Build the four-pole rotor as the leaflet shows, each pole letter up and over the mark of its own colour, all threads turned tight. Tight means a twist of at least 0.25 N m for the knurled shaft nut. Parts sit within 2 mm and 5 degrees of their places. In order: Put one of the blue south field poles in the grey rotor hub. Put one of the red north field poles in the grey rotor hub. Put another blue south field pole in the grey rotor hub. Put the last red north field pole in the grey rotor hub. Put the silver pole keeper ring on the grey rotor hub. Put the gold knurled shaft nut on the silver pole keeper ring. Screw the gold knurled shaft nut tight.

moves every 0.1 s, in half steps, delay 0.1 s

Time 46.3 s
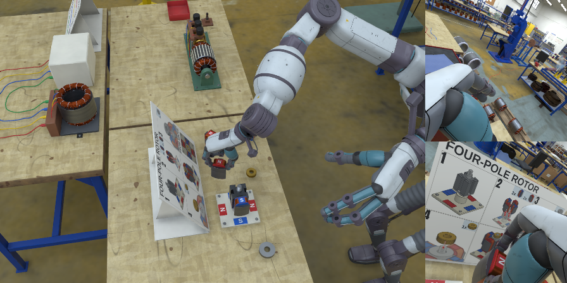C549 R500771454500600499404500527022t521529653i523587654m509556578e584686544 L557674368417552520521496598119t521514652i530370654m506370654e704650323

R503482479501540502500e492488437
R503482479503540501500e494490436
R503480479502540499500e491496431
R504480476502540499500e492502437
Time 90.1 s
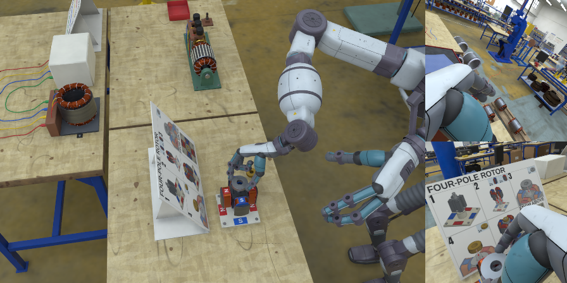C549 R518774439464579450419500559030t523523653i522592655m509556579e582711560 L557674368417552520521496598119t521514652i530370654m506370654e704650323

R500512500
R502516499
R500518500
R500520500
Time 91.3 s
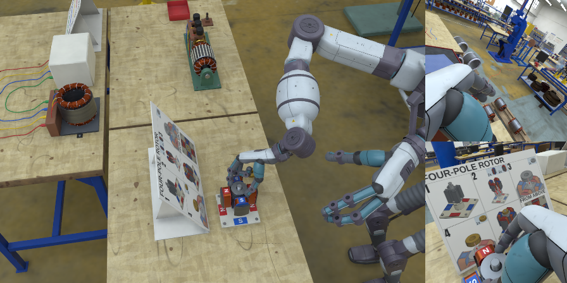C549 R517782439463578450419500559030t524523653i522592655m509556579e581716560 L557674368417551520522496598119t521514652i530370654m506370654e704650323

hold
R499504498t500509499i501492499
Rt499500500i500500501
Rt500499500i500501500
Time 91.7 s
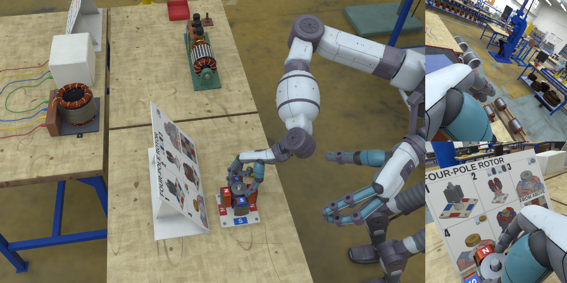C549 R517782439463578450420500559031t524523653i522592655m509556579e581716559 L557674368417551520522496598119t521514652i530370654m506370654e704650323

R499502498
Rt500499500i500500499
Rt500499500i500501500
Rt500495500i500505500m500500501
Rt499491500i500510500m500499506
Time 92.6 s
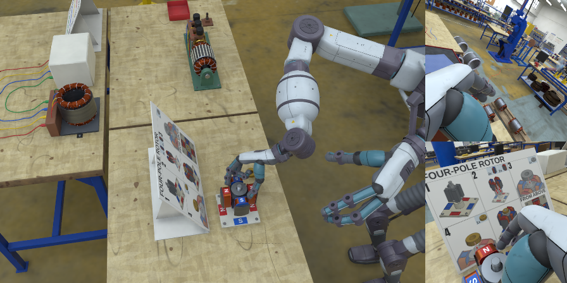C549 R517783439464579450419500559046t522513653i521604655m509554589e581716559 L557674368417552520521496598119t521514652i530370654m506370654e704650323

Rm500500503
hold
R500498500
hold
hold
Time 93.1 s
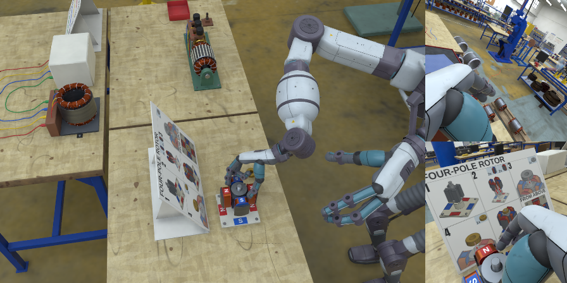C549 R517782439464579450419500559044t522514653i521602655m509554593e581716559 L557674368417552520522496598119t521514652i530370654m506370654e704650323

hold
R504482505
R506466508e509476514
R508452512e512466516
R508452512
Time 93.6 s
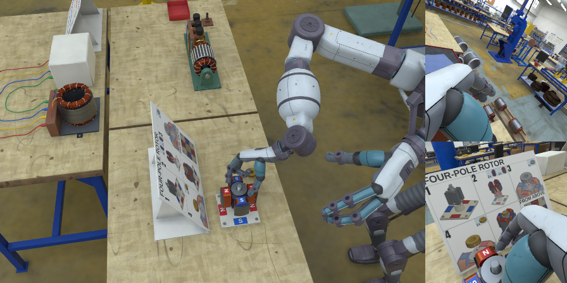C549 R518779440464579450419500559044t522514653i521602655m509554593e582714561 L557674368417552520522496598119t521514652i530370654m506370654e704650322

R507460510
R503468505
R502482504
hold
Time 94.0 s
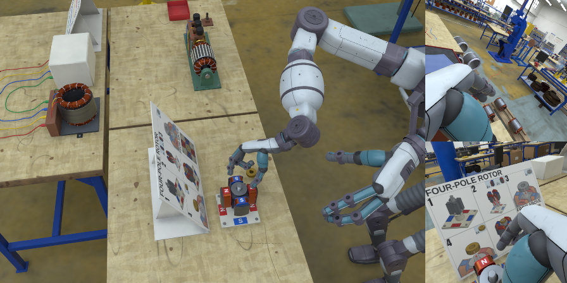C549 R519771442464579450419500559044t522514653i521602655m509554593e584710563 L557674368417551520522496598119t521514652i530370654m506370654e704650322

hold
hold
Rt500499500i500501500m500500501
Rt500493501i503508501m499502514
Rt500484501i506516501m498518541
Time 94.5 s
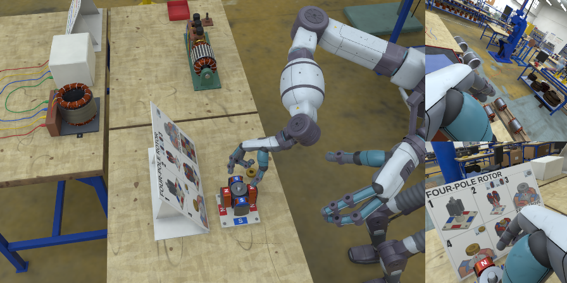C549 R520770442464579450419500559045t522513653i521603655m509554594e584709563 L557674368417552520522496598119t521514652i530370654m506370654e704650322

Rt500479500i507522499m499545555
Rt500481498i507514499m501570542
Rt500488498i507509499m502548518
Ri505505499m502528501
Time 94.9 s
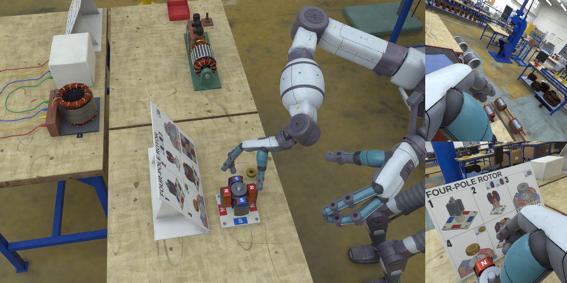C549 R519770442464579450419500559109t521489653i530626655m508612655e584709563 L557674368417552520522496598119t521514652i530370654m506370654e704650322

Ri502503499m501512499
hold
hold
R503506510505492496500t500505501i500497501m500499500
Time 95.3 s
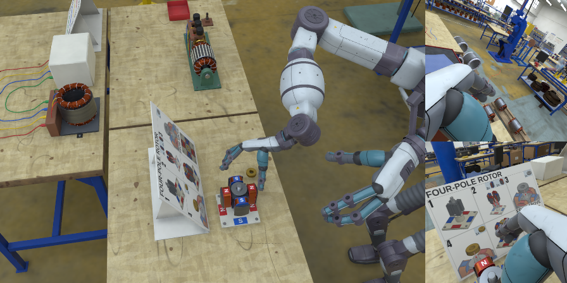C549 R520770442464579450419500559119t522487652i534630654m509630655e584709563 L557674368417552520522496598119t521514652i530370654m506370654e704650322

R506512522510484493500t500509502i500493501m500495500
R508516534515476490500t500511501i500490501m500491500e522490541
R512518539517472489500t500511501i500490500m500490500e525486543
R513520545520468490500t500511500i500490500m500490500e529484546
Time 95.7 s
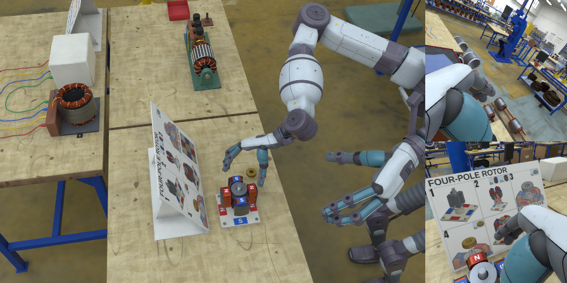C549 R521773446473584453413500549104t521497653i533620655m509623654e586709568 L557674368417552520522496598119t521514652i530370654m506370654e704650322

R515524544522466490500t500511500i500490500m500490500
R513524545522466491500t500511500i500490500m500489500
R512522543522466491500t500504500i500496500m500489500
R514522542523466493500t500503500i500496500m500495500
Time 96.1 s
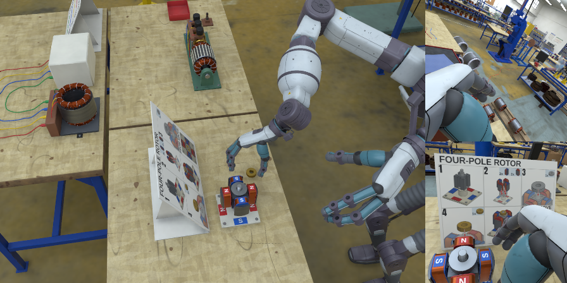C549 R525778456489592462404500528077t521510653i533607655m509609654e591707576 L557674368417551520522496598119t521514652i530370654m506370654e704650322

R515524544524466495500t500498500i500501500m500501500e522486527
R516524543523466498500t500503500i500498500m500499500
R516522543523466498500t500499500i500499500
R517524540523466498500i500501500m500499500
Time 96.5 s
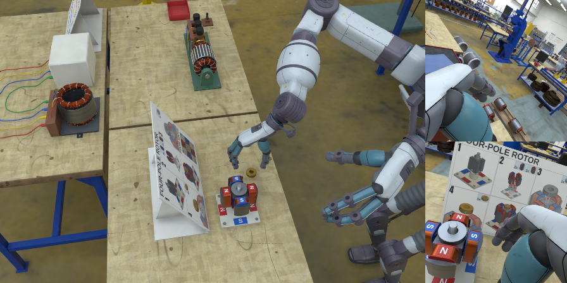C549 R528783465498597476400499504074t522511654i533606655m509606655e596704582 L557674368417551520522496598119t521514652i530370654m506370654e704650322

R516524541522468500500t500506500i500497500m500497500
R517526539521468503500t500501500i500499500m500499500e518490518
R516530537521470503500t500501500m500498500e515492517
R515540531517476503500i500499500m501500500
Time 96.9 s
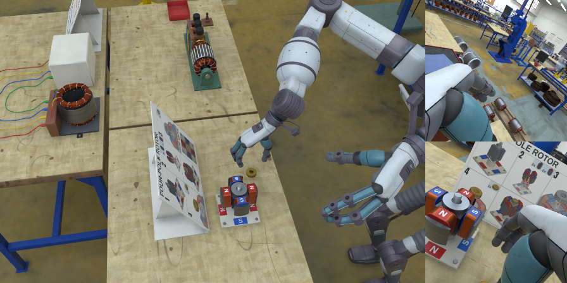C549 R531788474501600492402500482070t522514654i533604655m509603655e599704587 L557674368417552520522496598119t521514652i530370654m506370654e704650322

R509552522512482503500m501500500
R506558513507490501500m500501500
R503548505m499500500e493520499
R501526502e495506494
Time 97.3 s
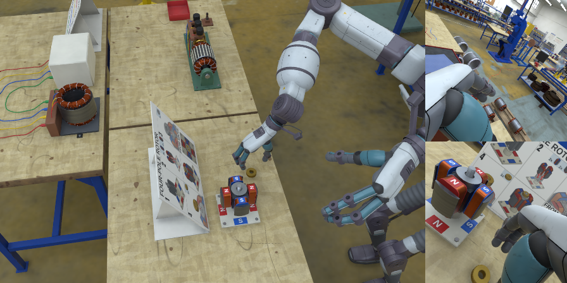C549 R533798478500600500404500471070t521513654i533603655m509604655e600707589 L557674368417552520522496598119t521514652i530370654m506370654e704650322

R500510500500500500500e498498496
hold
hold
hold
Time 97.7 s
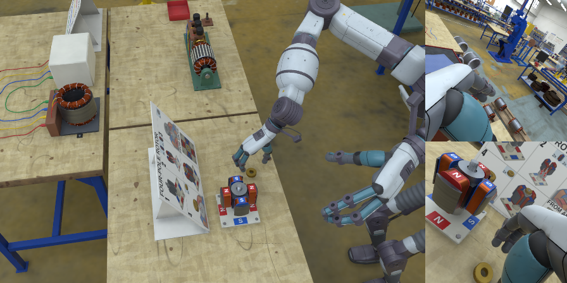C549 R533800478500600500404500471070t521513654i533603655m509603655e599708588 L557674368417552520522496598119t521514652i530370654m506370654e704650323

R498516501t500503500i500497500m500496500
R497532499t500504500i500496500m500495500
R496546497t500504500i500496500m500495500
R495544498t500504500i500496500
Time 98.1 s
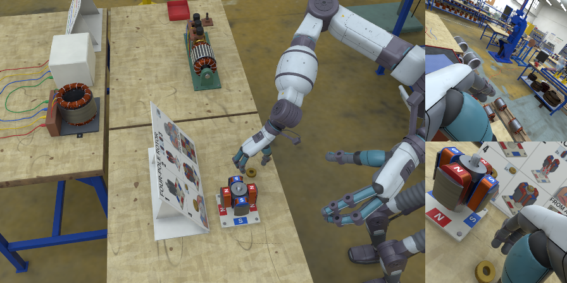C549 R533804478500600500404500471064t522516654i533600655m509599655e599709588 L557674368417552520521496598119t521514652i530370654m506370654e704650323

R497540499i500498500m500498500
R500532500t500499500m500499500
R503526501t500501500i500498500m500499500e495508494
R501518502i500499500m501500500e496504497 Le499498498
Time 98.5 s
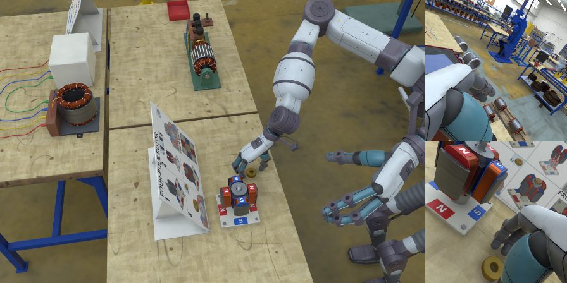C549 R532812478500600500404500471059t522518654i533598655m509597655e597714587 L557674368417552520521496598119t521514652i530370654m506370654e704650323

R500510500t500501500
R500510500m500501500
hold
Ri501501500
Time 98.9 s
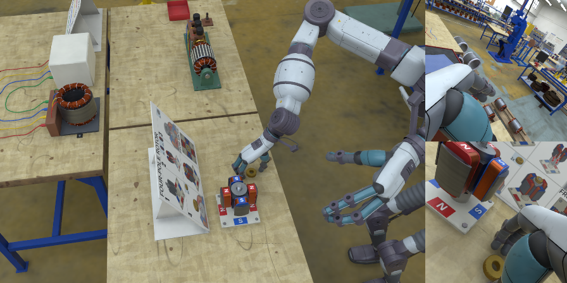C549 R532813478499600500404499471058t522519654i533597655m509597654e596715586 L557674368417551520521496598119t521514652i530370654m506370654e704650322

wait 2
R500506500t500504500i500497500m500497500
R500504500t500507500i500493500m500493500
Rt500510500i500489500m500490500
Rt500512500i500488500m500489500
Rt500512500i500488500m500489500
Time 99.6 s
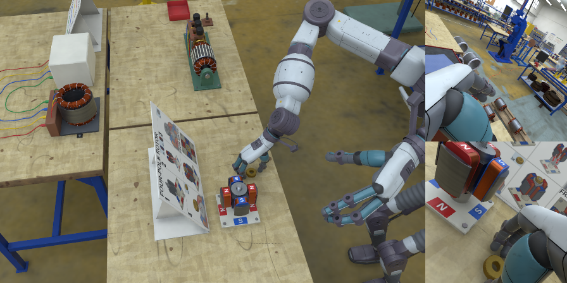C549 R532813478500600500404500471047t521524654i534591655m509590654e596715586 L557674368417552520521496598119t521514652i530370654m506370654e704650322

Rt500511500i500495500m500495500
Rt500501499m500501500
Rt500508498i500497499m500497499
Rt501513496i499493498m500493497
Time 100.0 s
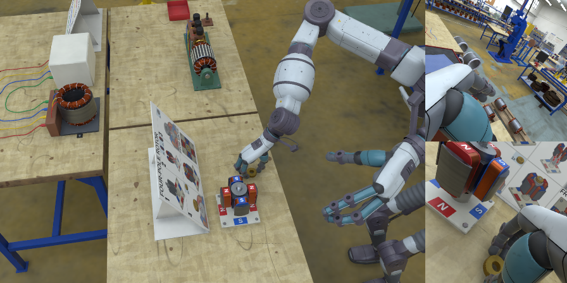C549 R532813478500600500404500471034t521529654i534583655m509584655e596715586 L557674368417551520521496598119t521514652i530370654m506370654e704650322

Rt501519495i499492498m500491497
hold
R501490502i499492498m499491497
R501462502t501517496
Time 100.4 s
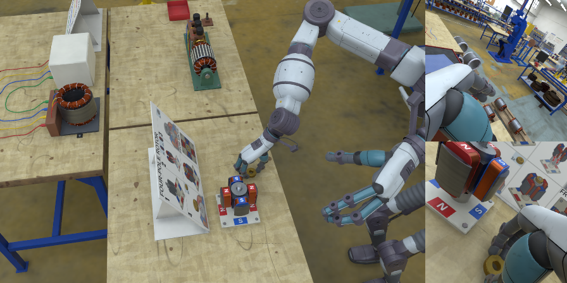C549 R532813478500600500404500471031t522531653i534582655m509583654e596715586 L557674368417551520522496598119t521514652i530370654m506370654e704650322

R498428501e514458506
R499400498e520444510
R497388488500496500500e518436500
R491388473502492499500
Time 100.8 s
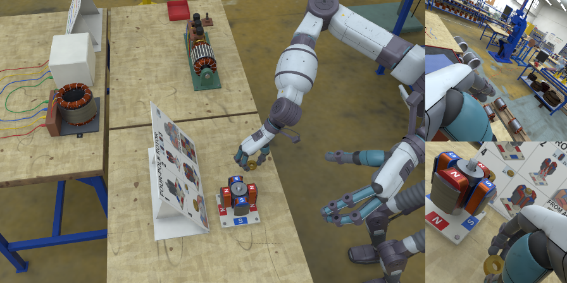C549 R532798478500600500404500471031t522531653i534582655m508583654e599708588 L557674368417552520522496598119t521514652i530370654m506370654e704650322

R479398448502484499500
R470420424502476499500e475456443
R464436407501470497500e463466429
R461442401501468497500e461472424
